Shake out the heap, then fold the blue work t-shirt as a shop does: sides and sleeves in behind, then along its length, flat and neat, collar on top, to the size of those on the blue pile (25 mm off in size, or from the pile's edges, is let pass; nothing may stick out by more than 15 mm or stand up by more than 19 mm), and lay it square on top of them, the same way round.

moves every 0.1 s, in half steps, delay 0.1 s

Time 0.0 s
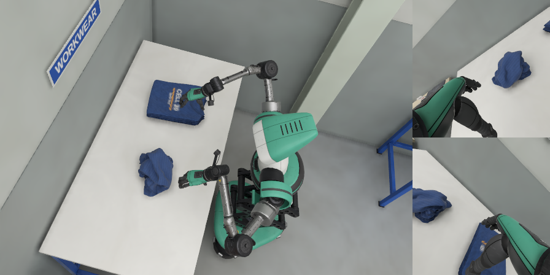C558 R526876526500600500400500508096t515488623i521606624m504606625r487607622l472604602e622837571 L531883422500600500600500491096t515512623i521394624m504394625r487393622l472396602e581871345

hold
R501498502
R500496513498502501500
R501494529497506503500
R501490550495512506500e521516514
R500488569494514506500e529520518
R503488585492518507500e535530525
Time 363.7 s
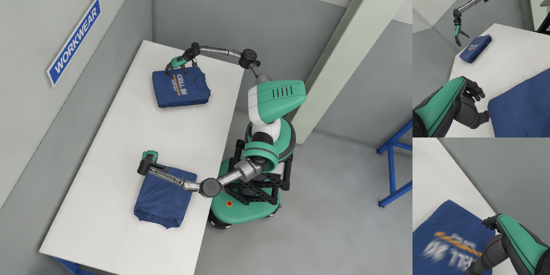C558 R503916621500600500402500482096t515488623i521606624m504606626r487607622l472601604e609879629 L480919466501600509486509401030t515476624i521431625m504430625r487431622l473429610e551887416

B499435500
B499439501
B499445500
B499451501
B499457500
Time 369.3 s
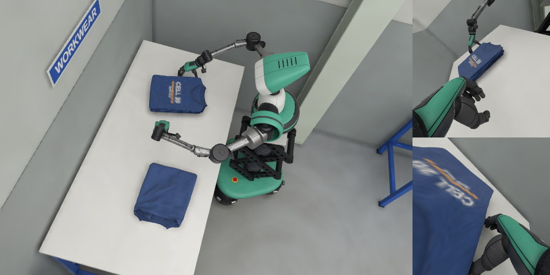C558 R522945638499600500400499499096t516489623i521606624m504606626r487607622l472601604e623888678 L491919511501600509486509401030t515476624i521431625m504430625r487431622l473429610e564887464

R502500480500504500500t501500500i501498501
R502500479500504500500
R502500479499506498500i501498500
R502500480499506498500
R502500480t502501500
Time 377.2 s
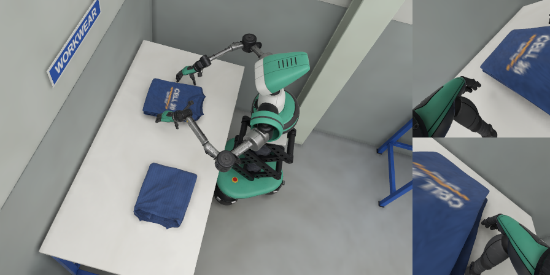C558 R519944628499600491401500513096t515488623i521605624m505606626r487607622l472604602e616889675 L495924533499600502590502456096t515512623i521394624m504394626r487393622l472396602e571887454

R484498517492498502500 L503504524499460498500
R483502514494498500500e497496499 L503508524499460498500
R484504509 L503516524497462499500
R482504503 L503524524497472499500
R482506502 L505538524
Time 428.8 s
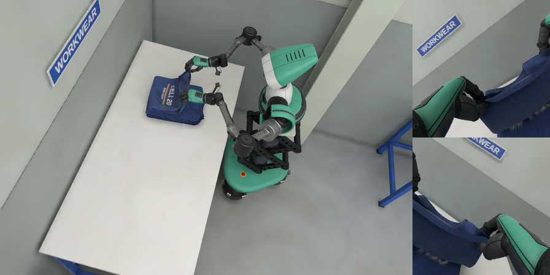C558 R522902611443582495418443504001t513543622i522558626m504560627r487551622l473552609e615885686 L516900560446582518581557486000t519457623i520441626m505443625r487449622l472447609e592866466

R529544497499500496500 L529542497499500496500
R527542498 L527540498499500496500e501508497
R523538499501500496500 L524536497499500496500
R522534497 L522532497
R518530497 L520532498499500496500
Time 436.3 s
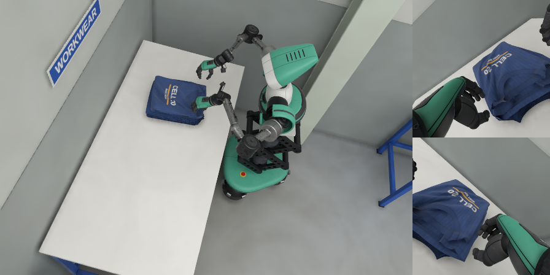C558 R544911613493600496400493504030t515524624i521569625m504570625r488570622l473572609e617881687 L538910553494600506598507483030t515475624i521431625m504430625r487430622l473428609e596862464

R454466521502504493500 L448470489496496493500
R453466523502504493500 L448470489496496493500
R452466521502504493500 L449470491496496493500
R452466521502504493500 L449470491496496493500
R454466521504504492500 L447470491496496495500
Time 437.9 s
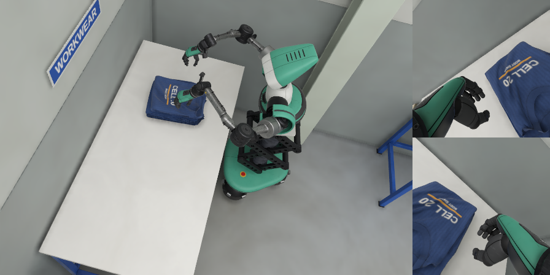C558 R523896623505600499401505511030t515524624i521569625m504570625r488570622l473572609e605873677 L515896548505600500599495489030t515475624i521431625m504430625r487430622l473428609e588856476

hold
hold
hold
B505500500
B512500499
B521500499
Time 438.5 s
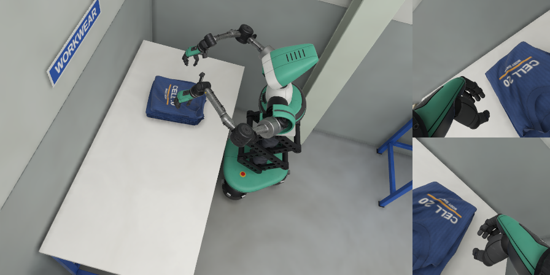C558 R523896623505600499401505511030t515524624i521569625m504570625r488570622l473572609e604873677 L515895548505600500599495489030t515475624i521431625m504430625r487430622l473428609e587856476

B527500499
B532499499
B532499498
B529500498
B523500499
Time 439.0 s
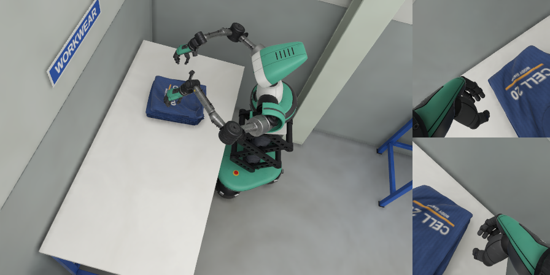C558 R508896625505600499401505511030t515524624i521569625m504570625r488570622l473572609e592873679 L499896551505600500599495488030t515475624i521431625m504430625r487430622l473428609e574856478

B515500500
hold
hold
hold
hold
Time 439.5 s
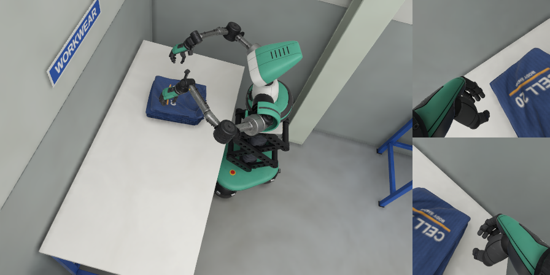C558 R503896626505600499401505511030t515524624i521569625m504570625r488570622l473572609e585873679 L495896551505600500599495488030t515475624i521431625m504430625r487430622l473428609e567856479

L498502501
hold
hold
hold
R485508492498498501500t500495500i500505500m500504500r499505500l500505500 L486508509503502501500t500505500i500496500m500496500r500496500l500496500
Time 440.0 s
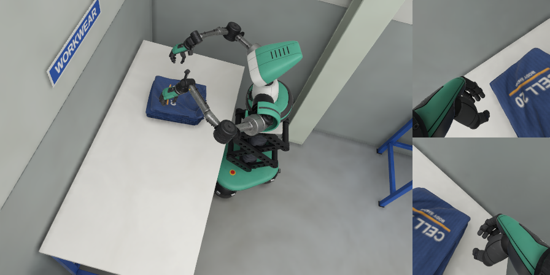C558 R503896626505600499401505511030t515524624i521569625m504570625r488570622l473572609e585873679 L495896551505600500599495488030t515475624i521431625m504430625r487430622l473428609e567856479

R466518485499496503500t500490500i500510500m500510500r499510500l500510500 L469518516503504501500t500510500i500490500m500491500r500491500l500490500
R453524483497494503500m500509500 L458526521503504501500t500510500m500491500r500491500
R453522483497494503500 L458524521503504501500
R455522483497496503500 L461522523505504503500
R457522482497496503500 L462520520505504503500
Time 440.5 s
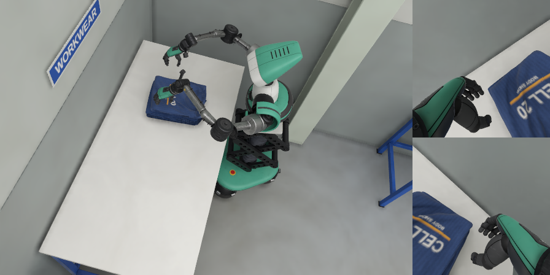C558 R494901623504600497400504507049t515515624i521579625m504579625r487579622l473581609e581875675 L487901556505600501599496485050t515485624i521421626m504421625r487421622l473419609e563859483

R457520482497496503500 L462522520505504503500
R457520482497494503500 L460524521503504503500
R455522483497494505500 L460524521503504503500
R455522485497496505500 L460524521505504503500e484512530
R457522484497496505500 L462522520505504503500
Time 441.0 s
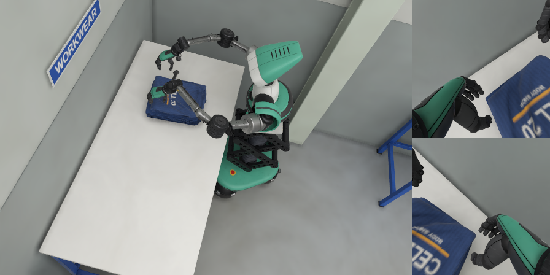C558 R483906618502600495400502503050t515514624i521579625m504579625r487580622l473581609e576878668 L477906561503600505598498481050t515486624i521421626m504421625r487420622l473419609e559863490

R459520483497496503500 L464522518503504503500
R473514487 L476514512
R488504495499498503500
hold
hold
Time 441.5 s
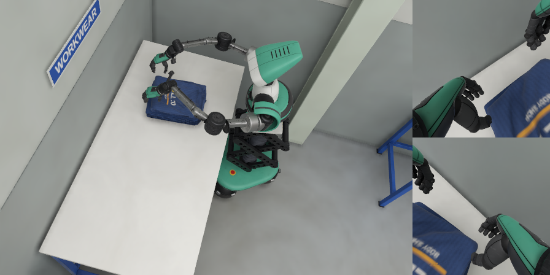C558 R476910615500600493400500500050t515514624i521579625m504580625r487580622l473581609e572879662 L470910564502600507598500479050t515486624i521421626m504421625r487420622l473418609e556865496

hold
L500500500
Rt500504500i500498500m500497500r501497500l500498500 L500502500t500496500i500503500m500503500r500503500l500502500
R496510499501500496500t500505500i500495500m500495500r501495500l500496500 L499510503501500496500i500502500m500501500r500505500l500505500
R489522497500500492500t500502500i500499500m500499500r500496500l500496500 L497520503500500492500t501486498i500507499m500503499
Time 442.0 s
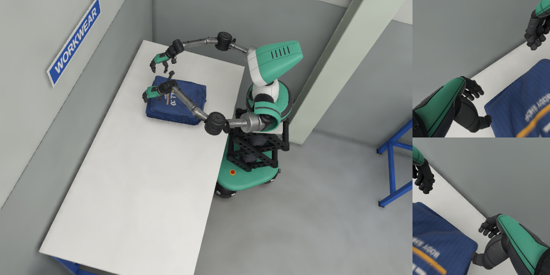C558 R476910615500600493400500500047t515516624i521578625m504578625r488578622l473580609e572879662 L471910564502600507598500479047t515484624i521422626m504422625r487422622l473420609e556865496

R484532495500500487500t501508499i500497500m500499500 L495528504498502488500t501500500i500501500m500501500
R482532497500500487500t500501500m500498500 L494530502496502489500t501490499i500506499m500504500
R484530497500498487500t500506499i500497500m500498500 L494530502496500489500t500504501i500500501m500501500
R487530500499498490500t500498500i500499500 L496528501497500490500t500496500i500503500m500501500
R491530499 L499528503t499505501i500498500
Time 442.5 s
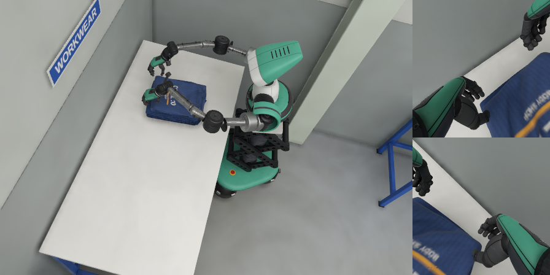C558 R472917615511599493401511499037t515522624i521574625m504575625r487575622l473577609e569880655 L470917565511599505597490479036t516477624i521427625m504425625r487425622l472423609e554869501

R496530499 L501528502499500498500
R497528499 L501530502m500501500
R500530500e499506504 L500530500
R500530500 L500530500e498506501
R501528502 L502530499
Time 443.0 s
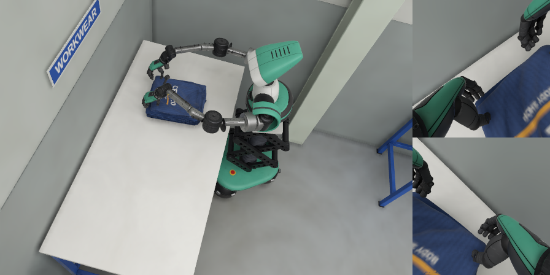C558 R471925615512599493401512499039t515520624i521574625m504575625r487575622l473577609e568883652 L469924565513599504597488478040t515480624i521426625m504426625r487425622l472423609e553872503

R502518499 L503516501
hold
hold
R500498500
hold
hold
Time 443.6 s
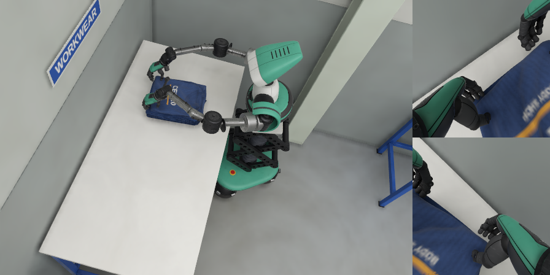C558 R472928615512599493401512499039t515520624i521574625m504575625r487575622l473577609e568884653 L470928565513599504597488478040t515480624i521426625m504426625r487425622l472423609e553873503

R500502500 L500504500
R500506500 L500506500
R500510500 L500510500
R500510500t500502500i500498500m500498500r500497500l500498500 L500508500t500498500i500502500m500502500r500503500l500502500
R503506501501500497500t500503500i500499500m500499500r500494500l500494500 L502506499499500498500t500496499i500501500m500501500r500505500l500505500
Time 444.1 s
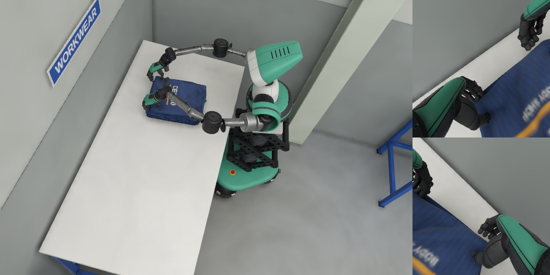C558 R471930615512599493401512499039t515520624i521574625m504575625r487575622l473577609e568885653 L469929565513599504597488478040t515480624i521426625m504426625r487425622l472423609e553874503

Rt501511498i500495499m500497499 Lt501486497i500506499m500503499r500505500
Rt500503500i500497500m500496500l500498500 L502500499t502475494i500511498m500505499l500504500
R502500499499500498500t499502501i500497501r500496500l500496500 L501500497499500498500t503471491i500515497m500508498r500502500
R504500501t499500501i500498501m500496501 L501500497t502477492i500513497m500508499r500503500l500503500
R504500501499500498500i500496500m500496500r500495500l500495500 L502500499499500498500t501484494i500511497m500507499r500505500l500505500
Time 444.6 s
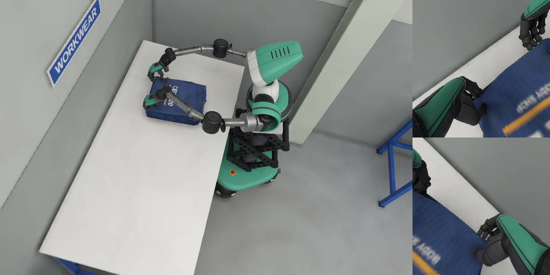C558 R472930615514599493401514499029t515526624i521569625m504570625r487568622l472570609e568885652 L470930565515599504597486478008t517458619i521436624m504433624r487431622l472429609e553874503

R503500501499500498500t500504500i500494500m500495500l500496500 L504500499499500498500i499511497m500506499r500505500l500505500
R502500499m500495500r500495500l500495500 Lt501486495i499512497m500506499r500505500l500505500
R502500499501500497500t500504500i500495500m500495500r500495500l500494500 L504502499499500498500t501485494i499513497m500507499r500504500l500504500
R504500501501500497500t500504500i500494500m500495500r500495500l500494500 Lt501485493i500514496r500504500l500503500
Rt500504500i500494500m500495500r500494500l500494500 L504502499499500496500t501484492i500515495m500507498l500503500
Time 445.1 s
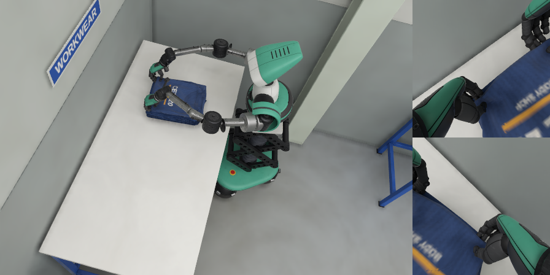C558 R473931615515599493401515499018t515530624i521562626m504563625r487561622l472562610e568885652 L471930565516599503597485478005t517456620i521437625m504437624r487438622l472437609e553874503

R503500501499500498500t500504500i500494500m500495500r500494500l500494500 Lt501483492m500508498r500503500l500503500
R500500500499500496500t500505500i500493500m500495500r500494500l500494500 Li499515495
Rt500505500i500493500m500495500r500494500l500494500 L500502500501502497500t501482492i499516495r500503500
Rt500506500i500492499m500494500r500494499l500494500 Ll500501500
R500500500t499508500i500491498m500494500r500494499l501495500 L500504500499500498500t501481491m501508497
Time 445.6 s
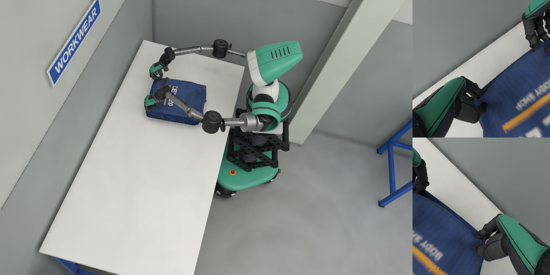C558 R473930615517598493402517499007t516533625i521555627m504556626r487553622l472553610e567885651 L471929565518598503596483478004t517457621i521437625m503439625r487441622l472440609e552874504

Rt499504499m500494500 Li499517494r500502499l500501500
Rm500493499
Rt500517496i499493498m501496498 L502502499
Rt502529490i498488495m501494496 Lt501480491
Rt504539484i497482492m501492495 Ll501501500
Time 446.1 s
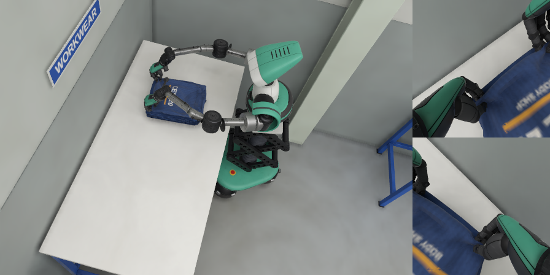C558 R473930615517598493402517499003t515532626i522550626m504551626r487548621l473549610e567885651 L471929565518598503596483478004t518457621i522437625m504439625r487442622l472441609e552874504

Rt504540482i497481491m501490494 Lm500508497
Lt501480490r501502500
Li498518494
Lm501509497
R498498501 L498502501500500500500
R494496502501500502500 L496498499t501479490l500501500
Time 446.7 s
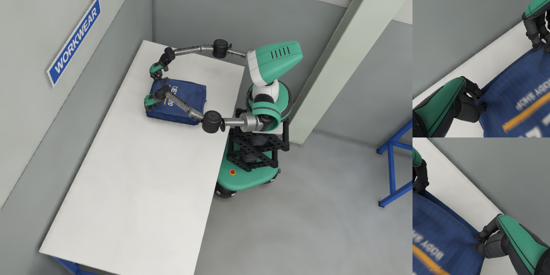C558 R473930615517598493402517499001t516535626i521551626m505552626r487548622l473549610e567885651 L471929565518598503596483478003t517457621i520437626m504439625r488443622l473442609e552874504

R490492501 L492496500501500502500r500502500
R488492502501500502500 L489494499i500518493
R487492500501500504500 L487494500501500504500m500509496l500501500
R485494500 L487494498
R485494500499500504500 L485496498499500504500
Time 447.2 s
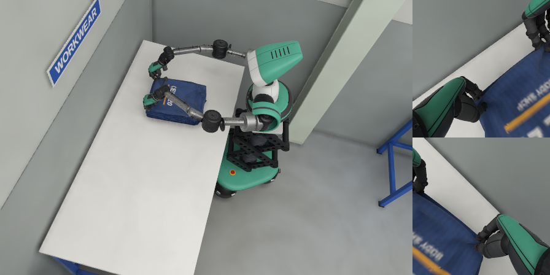C558 R471929615516598493401516499001t516535626i521551626m505552626r487548622l473549610e567884649 L469928565517598504596484478003t517457622i520438626m504440625r488444622l473443609e552874505

R484496501499500504500 L483498499499500504500i500519493
R482498502 L483498499499500504500
R481500500501500504500 L483498499501500504500
R481498500502500506500 L483498499501500504500t501478489
R483498499 L483500499501500504500
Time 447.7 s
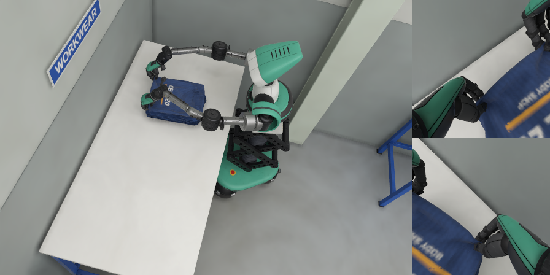C558 R466928615513599493401513499001t516535626i521551626m505552626r487548622l473549610e565883644 L465927565514599504597487478003t517457622i521438626m504440625r488444622l473444609e552875508

R487498500501500504500 L487498500
R494500500 L494500500499498503500
L498500501
hold
hold
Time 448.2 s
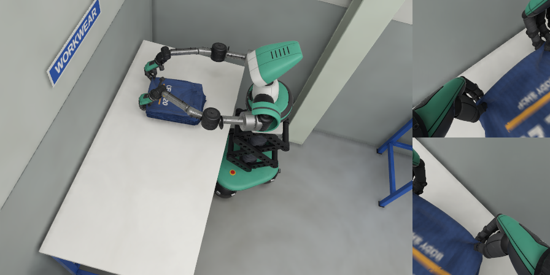C558 R464928615511599494401511499001t516535626i521551626m505552626r487548622l473549610e565883641 L462928565512599503597489478003t517457622i521438626m504440625r488444622l473444609e551876510

hold
R494500500501500502500 L496498499501500502500
R490500501499500504500 L492498500501500504500
R487498500499500504500 L487500500502500506500
R488500502499500504500 L487502500
R487498500502500506500 L489502499499500504500
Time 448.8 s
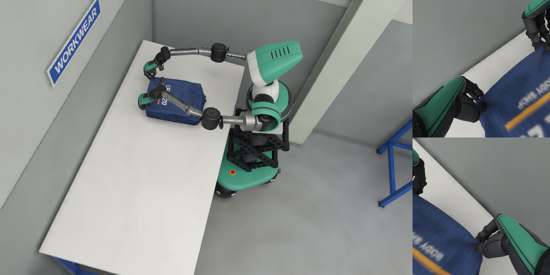C558 R462928615509599494400509499001t516535626i521551626m505552626r487548622l473549610e564883639 L460927565509599504597492478003t517457622i521438626m504440625r488444622l473444609e551876511

R488500502502500506500 L490500501500500506500
R487500500500500506500 L490500501500500506500
R487500500500500506500 L489500499502500506500
hold
hold
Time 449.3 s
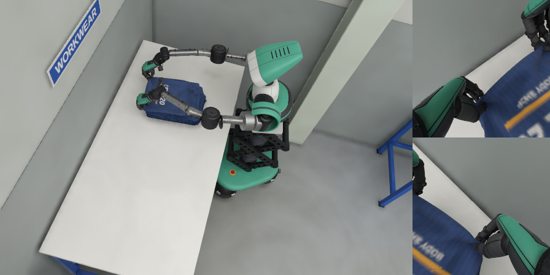C558 R459928615504600494400504499001t516535626i521551626m505552626r487548622l473549610e564882636 L457927565505600505597496478003t517457622i521438626m504440625r488444622l473444609e551877512

hold
L500500500
hold
L498500501t501481491i499517494m501508497l500499500
L496502501t499492497i500510497m501504499r500498499l500496500
L492502502t498508502i500501499m500497500r500493499l500494500
L492504502t498515503i501497500m500494500r500493499l500493500
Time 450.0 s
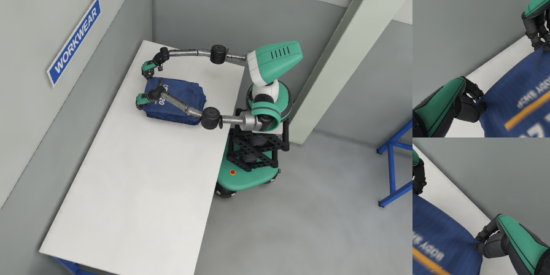C558 R458928615504600494400504499001t516535626i521551626m505552626r487548622l473549610e564882636 L457928565505600505597497478004t517457622i520438626m504440626r488444622l473442609e551877512

L492502502i500498500m500496500r500493500l500493500
L492502500t498515501i500493500m500493500r500492500l500492500
L492502502t499509500i500497500m500498500r500496500l500495500
L492504502t499513500i500493500m500493500r500492500l500492500
L494502502t499510499
